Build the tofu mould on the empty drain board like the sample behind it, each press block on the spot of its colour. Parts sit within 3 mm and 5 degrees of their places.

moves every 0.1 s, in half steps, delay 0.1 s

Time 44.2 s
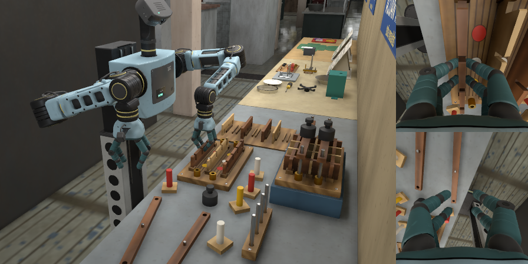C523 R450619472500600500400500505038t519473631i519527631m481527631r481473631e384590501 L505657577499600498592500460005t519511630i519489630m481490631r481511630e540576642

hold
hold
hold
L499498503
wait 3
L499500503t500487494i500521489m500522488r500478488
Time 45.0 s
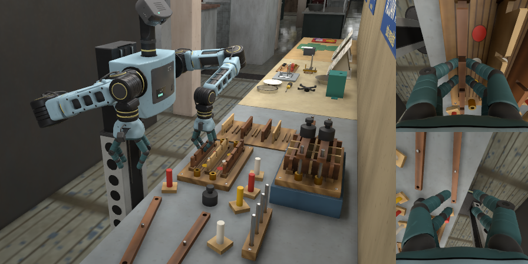C523 R450619472500600500400500505038t519473631i519527631m481527631r481473631e384590501 L505657577500600499592500460005t519511630i519489630m481490631r481511630e540576640

Lt500498499i500504498m500504498r500496498
Lt500502500i500498500m500498500r500502500
Lt500503500i500496500m500496500r500504500
Lt500508500i500492500m500491500r500508500
Lt500510501i500490500m500489500r500509500
Lt500506501i500493501m500493500r500506501
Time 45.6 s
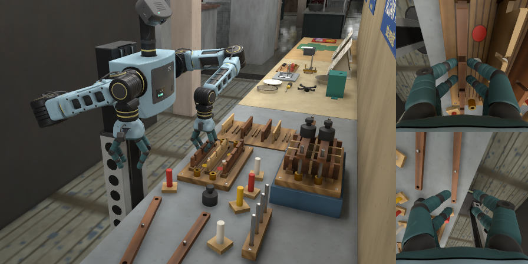C523 R450619472500600500400500505038t519473631i519527631m481527631r481473631e384590501 L505657577500600499592500460018t519517630i519483630m481483631r481517630e540576640

hold
L499494503
L499484503
L502468504
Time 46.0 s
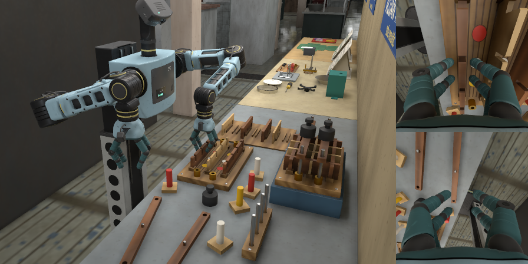C523 R450619472500600500400500505038t519473631i519527631m481527631r481473631e384590501 L505657577500600499592500460027t519521631i519478631m481478631r481522631e540576640

L511448511t500501500
L527434523
L552432545
L574440567
